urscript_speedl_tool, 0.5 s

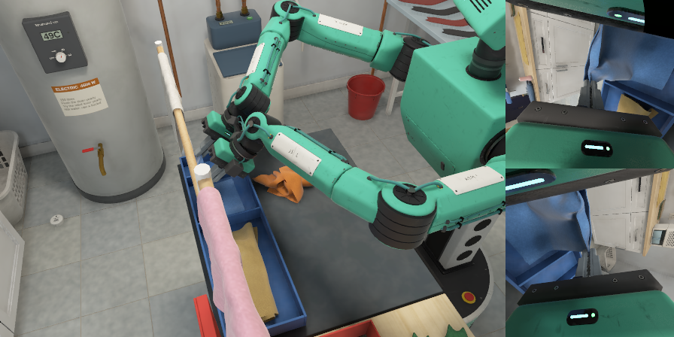R -179 757 808, -72 68 -14, -66 -73 -15, 3. L -153 756 700, -72 68 -15, 66 73 14, 2. Base. Camera 923, -3 71 70, 100 5 0

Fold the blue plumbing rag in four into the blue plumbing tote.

speedl(in_tool([0.001, -0.010, 0.085, 0.06, 0.08, -0.07]), a=5) # right
rq_move(255) # right
speedl(in_tool([0.000, 0.018, 0.077, -0.06, -0.08, -0.08]), a=5) # left
rq_move(255) # left
set_base([0.000, 0.000, 0.000])
